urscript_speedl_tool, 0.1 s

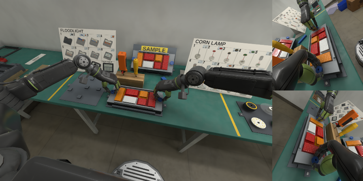R 134 458 351, 0 100 0, -87 0 50, 16, tips 15 30 124, 23 63 125, 6 60 125, -10 40 58, -21 40 53. L -139 459 405, 0 100 -1, -99 0 -11, 17, tips 16 -30 124, 24 -62 125, 6 -63 125, -10 -41 58, -22 -40 52. Base. Head 12 48. Camera 515, 0 75 67, 100 0 0

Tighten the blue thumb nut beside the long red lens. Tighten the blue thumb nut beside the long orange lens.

speedl(in_tool([0.003, 0.003, 0.001, 0.01, 0.00, 1.05]), a=5) # right
rq_move(251) # right
set_thumb([-0.003, -0.031, 0.016]) # right
set_index([0.003, 0.014, 0.009]) # right
set_middle([0.001, 0.018, 0.010]) # right
set_ring([0.000, 0.000, 0.000]) # right
set_little([-0.002, 0.004, -0.010]) # right
speedl(in_tool([-0.002, 0.003, 0.000, 0.02, 0.00, 1.19]), a=5) # left
rq_move(250) # left
set_thumb([0.000, 0.000, 0.000]) # left
set_index([0.000, 0.000, 0.000]) # left
set_middle([0.000, 0.000, 0.000]) # left
set_ring([0.001, -0.005, -0.010]) # left
set_little([-0.004, -0.008, -0.010]) # left
set_base([0.000, 0.000, 0.00])
set_head([0.00, 0.00])
